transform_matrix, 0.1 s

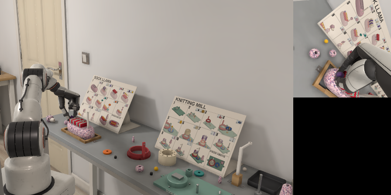R 753 322 905, -15 -31 -94, 93 -36 -3, 7, tips 20 45 176, 22 83 178, 10 64 90, -14 61 80, -31 60 72. Base. Camera -669 -732 1552, 89 36 -29, 39 -92 3
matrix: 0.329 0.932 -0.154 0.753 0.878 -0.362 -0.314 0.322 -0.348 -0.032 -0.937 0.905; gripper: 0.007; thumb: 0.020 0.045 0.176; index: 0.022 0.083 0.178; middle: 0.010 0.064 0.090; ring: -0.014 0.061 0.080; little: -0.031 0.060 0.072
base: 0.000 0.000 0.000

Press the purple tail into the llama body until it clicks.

matrix: 0.328 0.931 -0.159 0.752 0.877 -0.362 -0.316 0.319 -0.352 -0.036 -0.935 0.894; gripper: 0.000; thumb: 0.024 0.065 0.170; index: 0.025 0.064 0.172; middle: 0.010 0.064 0.089; ring: -0.015 0.061 0.079
